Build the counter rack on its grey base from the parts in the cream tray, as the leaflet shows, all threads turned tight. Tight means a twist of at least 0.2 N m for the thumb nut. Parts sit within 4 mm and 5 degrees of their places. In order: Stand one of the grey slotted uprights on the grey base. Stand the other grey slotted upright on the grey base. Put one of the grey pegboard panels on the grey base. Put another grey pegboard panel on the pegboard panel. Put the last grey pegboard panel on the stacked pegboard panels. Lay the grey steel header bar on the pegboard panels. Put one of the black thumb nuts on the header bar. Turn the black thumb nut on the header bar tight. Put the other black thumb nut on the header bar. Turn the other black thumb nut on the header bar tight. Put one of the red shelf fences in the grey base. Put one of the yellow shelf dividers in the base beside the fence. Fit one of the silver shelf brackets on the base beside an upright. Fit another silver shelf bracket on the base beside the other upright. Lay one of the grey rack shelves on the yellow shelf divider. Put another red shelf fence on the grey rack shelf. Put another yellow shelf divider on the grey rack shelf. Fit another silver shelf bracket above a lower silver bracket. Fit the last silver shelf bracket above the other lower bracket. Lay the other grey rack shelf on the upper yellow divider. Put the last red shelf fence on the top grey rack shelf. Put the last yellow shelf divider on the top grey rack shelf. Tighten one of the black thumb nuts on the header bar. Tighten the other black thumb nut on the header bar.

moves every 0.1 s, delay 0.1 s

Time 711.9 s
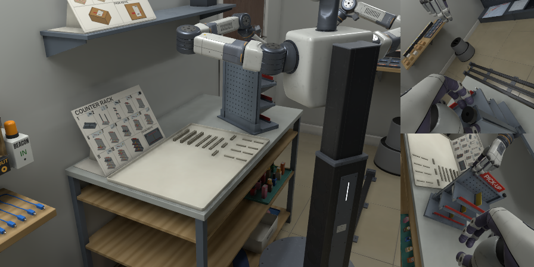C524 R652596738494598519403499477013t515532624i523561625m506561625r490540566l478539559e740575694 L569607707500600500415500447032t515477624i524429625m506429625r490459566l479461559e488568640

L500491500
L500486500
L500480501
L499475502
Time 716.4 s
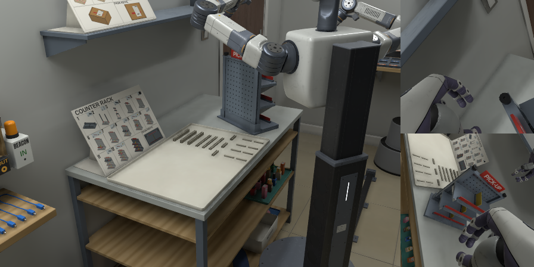C524 R652596738495598519403499477013t515532624i523561625m506561625r490540566l478539559e740575695 L527583748498600500566501425040t515480624i524425625m506426625r490460566l478461560e506547655

L508515524500479500500
L509520521500479499500
L509524517500480499500e528508525
L508525512500483500500
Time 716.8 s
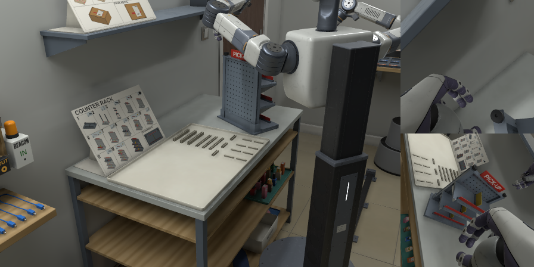C524 R652596738495598519403499477013t515532624i523561625m506561625r490540566l478539559e740575695 L531589757499600500584501446040t515480624i524425625m506426625r490460566l478461560e518549668

L507522508500486500500
L504517504500491500500
L502511502500494500500
hold
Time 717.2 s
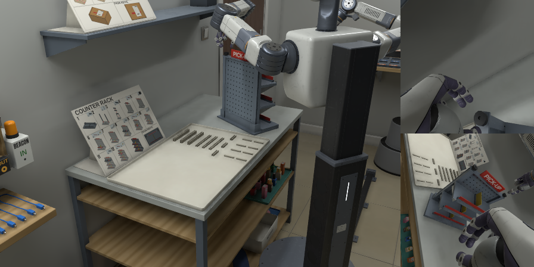C524 R652596738494598519403499477013t515532624i523561625m506561625r490540566l478539559e740575694 L533598761500600499593500464040t515480624i524425625m506426625r490460566l478461560e525552675

L501502500
hold
hold
hold
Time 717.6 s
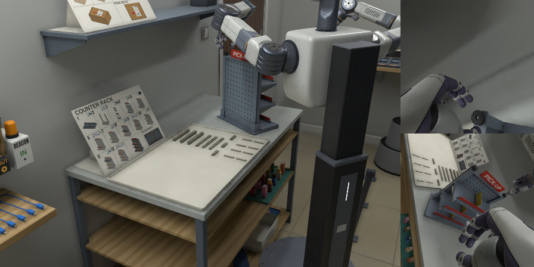C524 R652596738494598519403499477013t515532624i523561625m506561625r490540566l478539559e740575694 L534599761499600499594500466040t515480624i524425625m506426625r490460566l478461560e526553675

L499503500t500497500i500501500m500501500
L499506500t501486498i499506499m500506499r500500498l501500498
L499511499501500499500t500495500i500502500m500502500r500499500l501500500
L499513499t501484497i499508499m500508498r500499498l500500498
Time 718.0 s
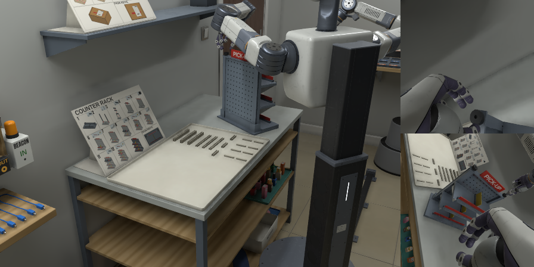C524 R652596738494598519403499477013t515532624i523561625m506561625r490540566l478539559e740575694 L533600761499600499594500466029t515473623i523429625m506429624r490460565l479461559e526554675

L499513499501500500500t500499500i500501500m500501500r500500501l500500501
L499511500t500507501i501499501m500499501
L500509500t499511502i501497501
L501510500t499512503
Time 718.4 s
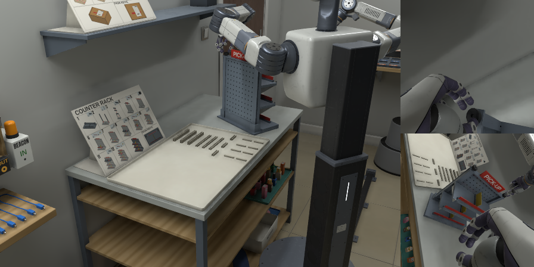C524 R652596738494598519403499477013t515532624i523561625m506561625r490540566l478539559e740575694 L533604761500600501594501466023t516468622i524430625m506430625r490460566l479461559e524555675

Lt498513503
Lt498515503
Lt498517503
Lt498519503
Lt498520503
